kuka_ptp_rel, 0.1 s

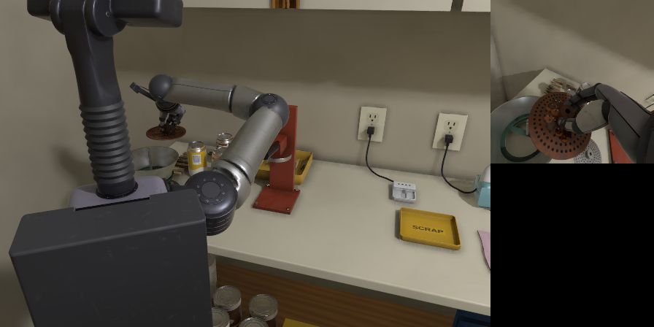R joints 120 47 76 104 -110 -80 112, 575 -133 247, 32 31 -90, 70 -72 0, 19, tips 13 23 105, 20 54 106, 5 55 105, -9 35 48. Torso joints 746. Base. Camera -572 -48 671, 86 -25 -44, -28 -96 -2

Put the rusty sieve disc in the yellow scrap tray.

PTP_REL {A1 1.60, A2 3.89, A3 0.23, A4 2.22, A5 0.31, A6 -1.93, A7 -0.86}
GRIP(4.3)
